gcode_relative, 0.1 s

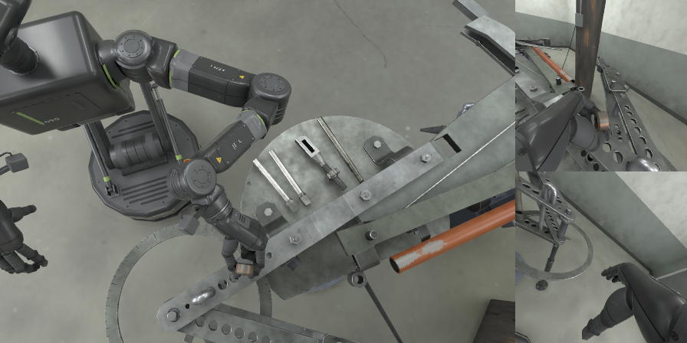R 411 -71 271, 0 0 -100, 100 0 0, 96, tips 15 -12 123, 21 106 124, 4 106 125, -13 107 122, -28 104 102. L 613 320 274, 69 -26 -68, -39 -92 -4, 5, tips 17 -32 123, 17 -59 124, 7 -45 63, -10 -43 56, -22 -42 51. Camera 609 341 996, -25 9 -96, 31 95 1

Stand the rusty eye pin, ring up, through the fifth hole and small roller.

T2 G91 G1 X-0.1 Y-0.2 Z-0.6 A0.0 B0.0 C0.0 S0.0
